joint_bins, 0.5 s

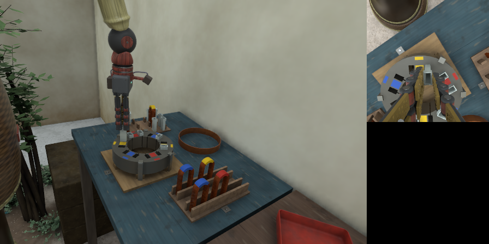R joints 0 22 44 97 1 17 -151, 500 1 150, 0 0 -100, 50 86 0, 15. Torso joints 424. Base. Camera 245 -685 509, 55 72 -42, 82 -56 10

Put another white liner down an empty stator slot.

127 137 131 122 123 121 134 19 128 128 128 128
